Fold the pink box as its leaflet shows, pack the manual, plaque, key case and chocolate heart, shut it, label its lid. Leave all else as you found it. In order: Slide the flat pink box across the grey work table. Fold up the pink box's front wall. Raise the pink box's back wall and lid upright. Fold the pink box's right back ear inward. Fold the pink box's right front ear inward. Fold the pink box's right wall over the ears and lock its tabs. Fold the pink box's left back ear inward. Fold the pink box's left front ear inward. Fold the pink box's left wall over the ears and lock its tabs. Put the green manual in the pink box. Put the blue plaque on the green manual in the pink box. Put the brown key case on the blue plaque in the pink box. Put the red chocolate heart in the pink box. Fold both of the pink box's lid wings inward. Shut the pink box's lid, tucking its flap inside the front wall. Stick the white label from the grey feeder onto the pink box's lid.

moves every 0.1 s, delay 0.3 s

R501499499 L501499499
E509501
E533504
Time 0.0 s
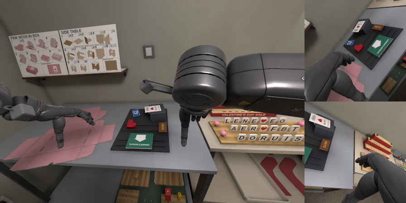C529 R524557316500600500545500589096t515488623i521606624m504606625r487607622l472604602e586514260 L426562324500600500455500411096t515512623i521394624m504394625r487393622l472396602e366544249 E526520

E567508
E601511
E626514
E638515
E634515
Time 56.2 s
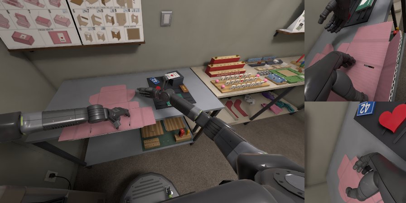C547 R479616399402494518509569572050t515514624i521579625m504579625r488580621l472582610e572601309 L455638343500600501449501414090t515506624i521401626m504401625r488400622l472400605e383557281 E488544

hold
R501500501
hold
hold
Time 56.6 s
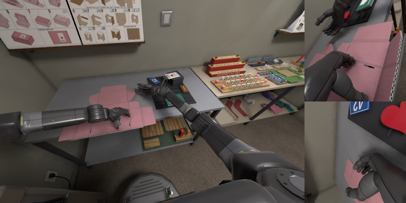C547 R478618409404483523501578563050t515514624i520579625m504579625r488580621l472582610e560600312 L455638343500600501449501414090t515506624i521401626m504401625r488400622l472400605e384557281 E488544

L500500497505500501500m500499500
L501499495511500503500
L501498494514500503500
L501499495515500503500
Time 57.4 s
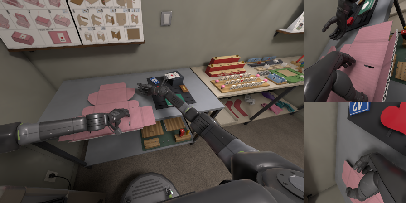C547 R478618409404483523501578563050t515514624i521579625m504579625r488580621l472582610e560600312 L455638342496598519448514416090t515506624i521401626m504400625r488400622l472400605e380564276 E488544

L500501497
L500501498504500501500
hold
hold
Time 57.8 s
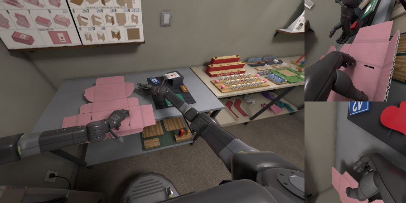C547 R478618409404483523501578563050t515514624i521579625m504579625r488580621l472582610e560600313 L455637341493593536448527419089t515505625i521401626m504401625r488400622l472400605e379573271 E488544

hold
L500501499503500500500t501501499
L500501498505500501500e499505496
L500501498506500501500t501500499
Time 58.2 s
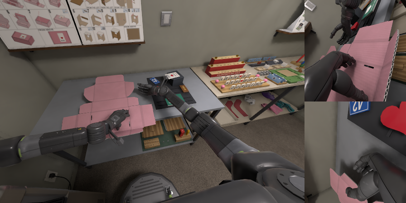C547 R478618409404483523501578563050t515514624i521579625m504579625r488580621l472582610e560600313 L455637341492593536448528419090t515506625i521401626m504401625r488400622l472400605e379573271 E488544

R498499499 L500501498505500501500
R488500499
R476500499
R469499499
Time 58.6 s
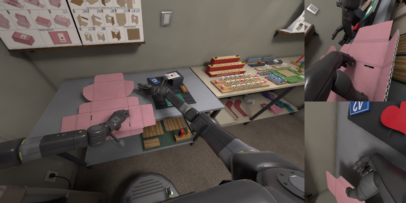C547 R478618409404483523501578563050t515514624i520579625m504579625r488580621l472582610e560600313 L455637341491590542448532421091t515506624i521401626m504401625r488400622l472400605e379575270 E488544

R468499499 Lt502499501
R468500498
R470500498
R480500499 Lt501499501
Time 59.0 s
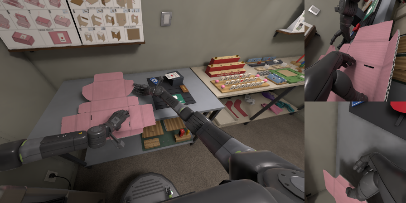C547 R467618409404483523501578563050t515514624i521579625m504579625r488580621l472582610e551598314 L455637341491590543448532421091t515506624i521401626m504401625r488400622l472400605e379575269 E488544

hold
hold
R502498499
hold
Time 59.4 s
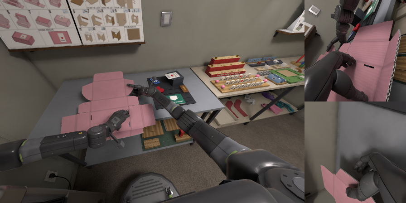C547 R459619409404483523501578563050t515514624i521579625m504579625r488580621l472582610e543597315 L455637341491590543448532421090t515505625i521401626m504401625r488400622l472400605e379575269 E488544

Lt502500499
hold
R501497498501499498500 L499501501498500499500
R501493496502497496500 L499501502492500498500
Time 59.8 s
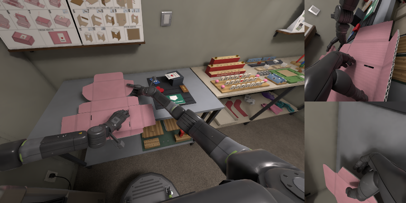C547 R459618409404483523501578563050t515514624i520579625m504579625r488580621l472582610e543597315 L455637341491590543448532421090t515506625i521401626m504401625r488400622l472400605e379575269 E488544

R501489494504495493500 L499501504487500497500t501499500
R501487493505494492500e515492507 L500502505485500497500
R502487493505494492500 L500503505485500497500
R501487492505494492500i501500500 L499503504485500497500
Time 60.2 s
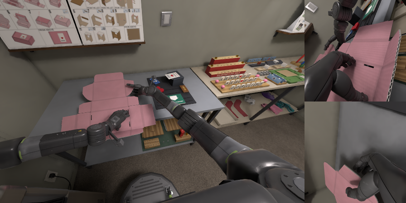C547 R459617408403487519503576565050t515514624i520579625m504579625r488580621l472582610e546596316 L455638342493594534448526418090t515506624i521401626m504401625r488400622l472400605e379572272 E488544

R500487492505494492500 L499504503485500496500t501498501m500499501e507478515
R500487492505494492500i501498501 L499504503485500497500e508477516
R500486493505494492500 L499504502487500497500e509480515
R501487493505494492500 L500505502489500498500t500499501m501498501
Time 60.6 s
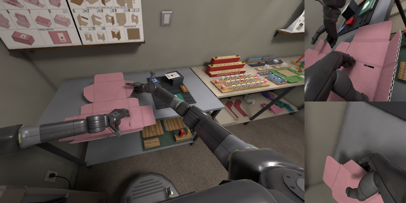C547 R459613405401498511506571570051t515514624i521581625m504579625r488580621l472582610e551592318 L455638343497599515449512415090t515506624i521401626m504402625r488400622l472400605e381564277 E488544

R501482488507492493500i500496500 L500505500493500499500t499500500
R504476479511489493500m499500500 Lm501497501
R506473471514487493500 L500504498497500501500m501496501
R507472467515486492500i500496499 Lm501495501
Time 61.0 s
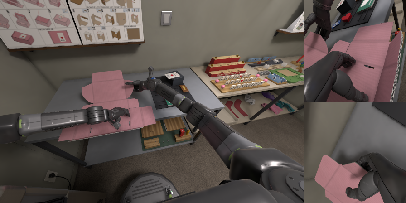C547 R459608401400508503508565576051t515514624i521581626m504580625r488580621l472582610e555589320 L455638343501600503449503414089t516506625i521401626m504403625r488400622l472400605e383557281 E488544

R507476465515486492500e528492500
R507478463516487493500e529492498
R507482461516488494500i500497500 Lt498500500m500495501
R508486459517489494500m501499500 Lm500494501
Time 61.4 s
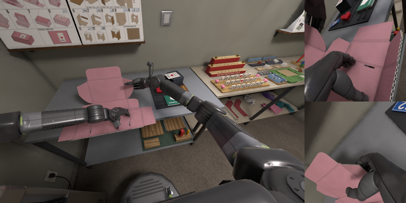C547 R461600391402519490501551586051t515514624i521580625m503580625r488580621l472582610e563588320 L455638343501600501449502414089t516506624i521401626m504402625r488400622l472400605e383557281 E488544

R509491456518490494500
R510495454518491495500
R510501452519492496500 Lm500493500
R510506451520493497500i500499500
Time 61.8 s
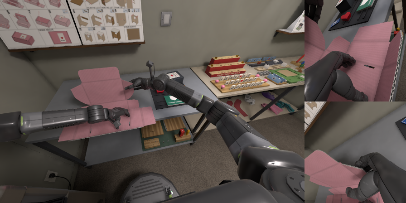C547 R465594373407533481490528596050t515514624i521578625m504580625r488580621l472582610e577586317 L455638344501600502449502414089t514506624i521401626m504402626r488400622l472400605e383557281 E488544

R510511451520495497500
R510515451520496498500 Lm500493500
R508513461516497499500i500501500m500498499
R504507478509498500500r500499500e508510487 Lt501500500
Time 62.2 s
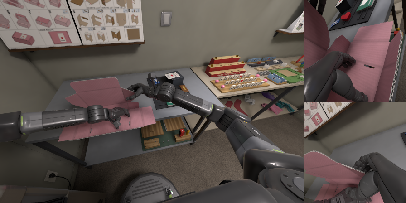C547 R469596355411543483483502598050t515514624i521578625m504580626r488581621l472582610e587592310 L455638344501600502449502414090t514506624i521401626m504401626r488400622l472400605e383557281 E488544

R499498502499500500500
R495492524490501501500i500501500 Lm501494500
R492487537484501501500i500501500r500499500
R491486541482502502500r500499500 Lm501495500
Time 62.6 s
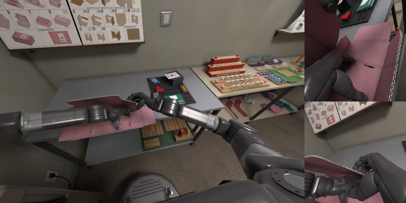C547 R470599346412546488481489597050t515514624i521578625m504579625r487580622l472582610e591597304 L454638344501600502449502414090t514505624i521401626m504400625r488400622l472400605e383557282 E488544

R491487541482503502500m499500501
R492492540483505503500
R492496540483506503500e479487516 Lm500496500
R492501539484507504500e477492513
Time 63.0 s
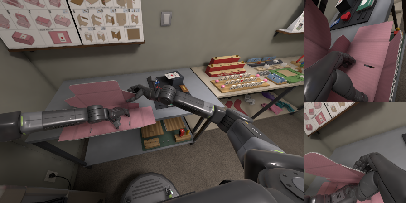C547 R468595358411541481483508598050t515514624i521579625m504578625r487580622l472582610e587590311 L455638344501600501449502414091t515506624i521401626m505399625r488400622l472400605e383557281 E488544

R493504537485508504500e477495510
R493507536485509505500 Lm500497500
R495505528488508504500m501500500
R497503514 Lt501500500
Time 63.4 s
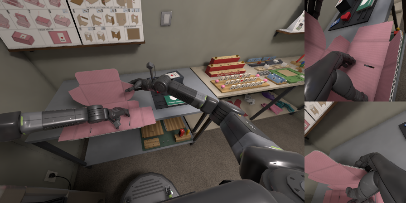C547 R464594376407531480490531594050t515514624i521579625m503579626r488580622l472582610e576585319 L455638344501600501449502414091t515506624i521401626m504399625r488400622l472400605e383557281 E488544

R500500503498501501500 Lm499497500
hold
hold
Rm500500499 L500489499t501497501i500502500m500502501r500503500l500499500
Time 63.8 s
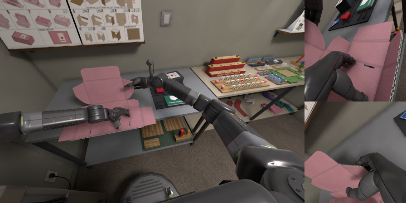C547 R462596383405525483495541591050t515514624i521579625m504579626r488579622l472582610e571585320 L455639344501600501449501414091t515506624i521401626m504400625r488400622l472400605e384557281 E488544

L498473499499499500500t500491501i500507500m500509501r500508500l500503502
L490457504499496498500t500488500i500511500m500512500r500512500l501507503
L481451506498492496500i500510500m500511500r500512500l501510504
L474449509497489495500t500492499i500510500m500512500r500512500l501508503e488469483
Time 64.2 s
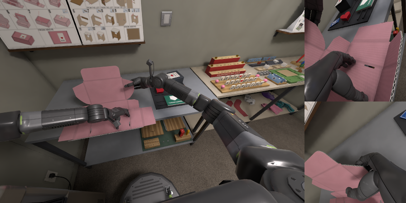C547 R463596383405525483494542591050t515514624i521579625m504579625r488579622l472582610e571585319 L454635343500600501449501414086t515503625i521403626m504401626r488403622l472400605e383554280 E488544

R500499499m500500501 L473449509497489495500t500490500i500510500m500512500r500512500l500509502
L473449511497488495500t500489500i500510500m500512500r500512500l500512501
L475449512497488495500t500489500i500511500m500511500r500505500l500513500
L479449516498488495500t500492500i500505500m500505500r500505500l500510500
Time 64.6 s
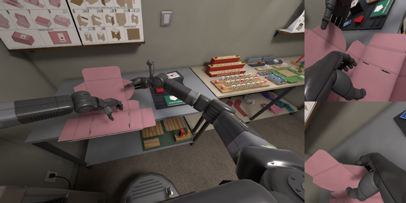C547 R463596383405525483494541591051t515514624i521579625m504579625r488579622l472582610e571585320 L446616347507600498461501408059t515491624i521417626m504417626r488418622l473411609e378543274 E488544

L483448521498488495500t500498500i500505500m500504500l500504500e502480497
L488450525497487494500t500501500m500501500l500502500
L492450528497486494500t501489498i500509499m500505499
L494450530497486494500t500498500i500501500m500501500
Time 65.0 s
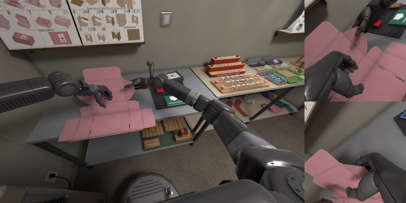C547 R463596383405525483494542591051t515514624i521579625m504579626r488579622l472582610e571585320 L437596353515599496477500403039t515480625i521426626m504426626r488426622l473425609e376536270 E488544

L494452530497487494500i500499500
L494452532498486494500m500498500
L493457534498486494500e524484522
L492467541498487495500e530488527
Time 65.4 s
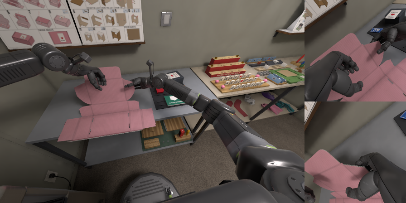C547 R463596383405525483494542591051t515514624i521579625m504579626r488579622l472582610e571585319 L434577365524597495495496400032t516477624i521430626m504429625r488427622l473425609e381530274 E488544

L490481548498488495500e535497532
L490494550498490496500
L489502548499491497500
L492505534499494498500
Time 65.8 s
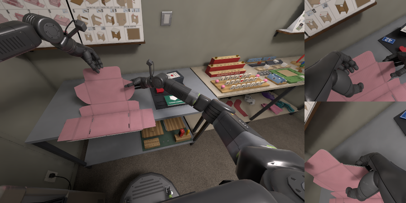C547 R463596383405525483494542591051t515514624i521579625m504579626r488579622l472582610e571585320 L431563381532595497512492401036t515478625i521428626m504428625r488427622l473425609e392525284 E488544

L496503516
hold
hold
hold
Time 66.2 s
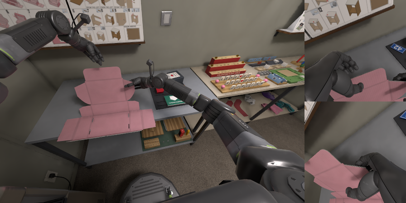C547 R463596383405525483494542591051t515514624i521579625m504579626r488579622l472582610e571585319 L429564395536593497520489403036t515478625i521428626m504428625r488427622l473425609e405529294 E488544

hold
hold
L501500499
hold
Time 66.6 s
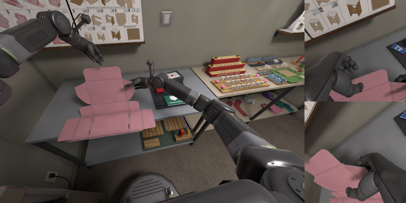C547 R463596383405525483494542591051t515514624i521579625m504579626r488579622l472582610e571585319 L428564395536593498520490403036t515478625i521428626m504428625r488427622l473425609e405529295 E488544

hold
L500500498
hold
hold
L503510501502502500500t500495500i500505500m500504500r500504500l500504500
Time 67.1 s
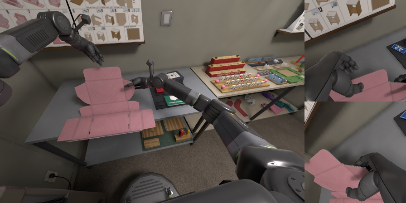C547 R463596383405525483494542591051t515514624i521579625m504579626r488579622l472582610e571585319 L428564395536593498520490403036t515478625i521428626m504428625r488427622l473425609e405529295 E488544

L505521503504504501500t500494500i500506500m500505500r500505500l500505500
L505528501504504501500i500506500r500505500
L504525497503503500500t500495500i500507500m500505500r500505500l500505500
L503524493t500495500i500506500m500505500r500505500l500505500e489509496
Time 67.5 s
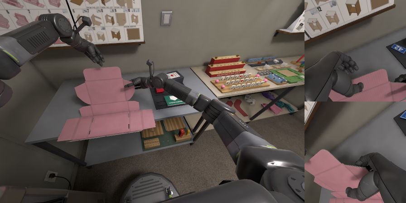C547 R463596383405525483494542591051t515514624i521579625m504579626r488579622l472582610e571585319 L429569396535594499518492402029t515475625i521432626m504431625r488430622l473428609e404532295 E488544

L502522491t500495500i500507500r500505500l500505500e490505495
L502513493t500495500i500507500m500505500r500505500l500505500e495502498
Lt500495499i500507499m500505500r500505500l500505500e499503501
Lt500495500i500507499m500505500r500505500l500505500
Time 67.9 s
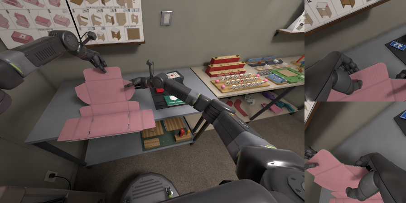C547 R463596383405525483494542591051t515514624i521579625m504579626r488579622l472582610e571585319 L430579394535594500515495401017t515469625i521439626m504436625r488436622l473434609e399535293 E488544

L500499499t499496500i500506500m500505500r500505500l500505500
Lt499497500m500505500r500505500l500505500
Lt500501500i500500499m500505500r500505500l500505500
Lm500505500r500505500l500505500
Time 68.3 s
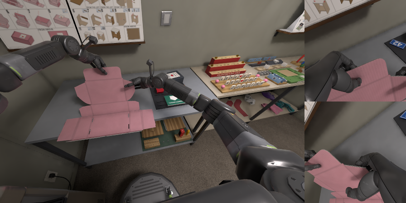C547 R463596383405525483494542591051t515514624i521579625m504579626r488579622l472582610e571585319 L430580394535594500515495401006t515464625i521446626m504442625r488442622l472440609e399536292 E488544

R503499499 Lt500496499i500503499m500500499r500506500l500506500
R519498503 Lt501482494i499511497m500502498r500507500l500506500
R535499507501500499500 Lt503469487i498520493m500505497
R541500503503497497500 Lt505462480i498525489m501508496
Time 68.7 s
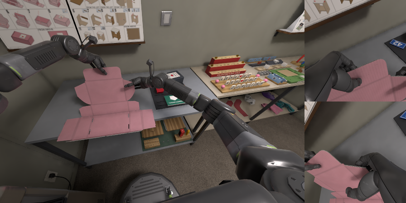C547 R463596383405525483494542591051t515514624i521580625m504579626r488579622l472582610e571585319 L430580394535594500515495401003t515465625i521446625m504447625r488448622l472446609e399536292 E488544

R533503494506493495500 Lr501507496l502503499
R521505485509490492500 L501499499t505462479
R510506479512488490500 Li498522489
R504507476512487489500e511494498 Lr502506497
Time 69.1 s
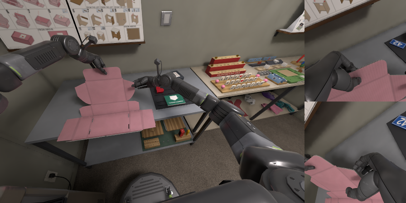C547 R476597384406529480492538592051t515514624i521579625m504579626r488579622l472582610e580584316 L430580394535594500515494401000t515463624i521450626m505450623r487452622l472450610e399536293 E488544

R503507475513487489500e510493499
R504507475512487489500
R504507475513486489500
R503507475512486489500
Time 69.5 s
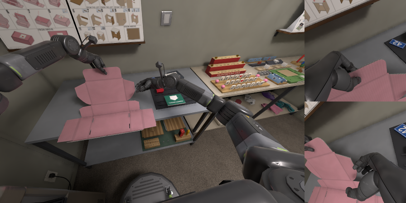C547 R479600376414543472483527595051t515514624i521579625m504579626r488579622l472582610e585583315 L430580394535594500515494401000t515462624i521450626m505450623r487452622l472451609e399536293 E488544

R501507475512486489500
R498507477512487489500
R494507479513487489500
R489508482512487489500
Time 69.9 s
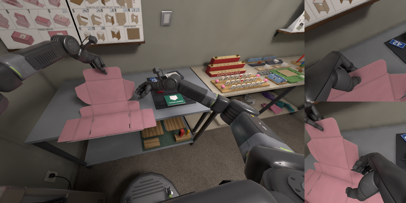C547 R481604365430563466467513593051t515514624i521579625m504579626r488579622l472582610e588581315 L430580394535594500515494401000t515462624i521450626m505450623r487452622l472451609e399536293 E488544

R485508483512487490500
R483509484512487489500
R483508484513486489500
R483508484513486489500
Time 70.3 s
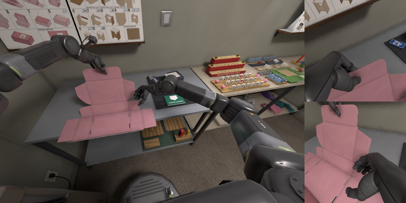C547 R478608358446577467452504588051t515514624i521579625m504579626r488579622l472582610e586579317 L430580394535594500515494401000t515462624i521450626m505450623r487452622l472451609e399536293 E488544

R484509484512487489500
R483509483512487489500
R484509483512487489500
R483508483513487490500e479492508
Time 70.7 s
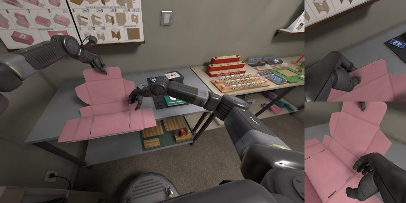C547 R472613352465589473437499578051t515514624i521579625m504579626r488579622l472582610e579578320 L430580394535594500515494401000t516462624i521450626m505450623r487452622l472451609e399536293 E488544

R484509484513487490500
R484509483513487489500
R483511483512487489500
R479515484511488490500
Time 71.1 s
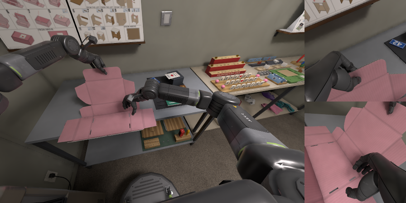C547 R466617347482597484424497564051t515514624i521579625m504579626r488579622l472582610e571575323 L430580394535594500515494401000t516462624i521450626m505450623r487452622l472451609e399536293 E488544

R476522487510490492500
R472529492507493495500
R472533497
R479530500
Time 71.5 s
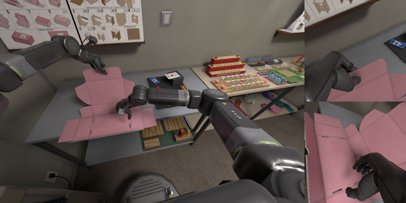C547 R458624342498600497414499551051t515514624i521579625m504579626r488579622l472582610e559575325 L430580394535594500515494401000t516462624i521450626m505450623r487452622l472451609e399536293 E488544

R488524500500500500500
R496518500
R500514500
R501508499e499502500
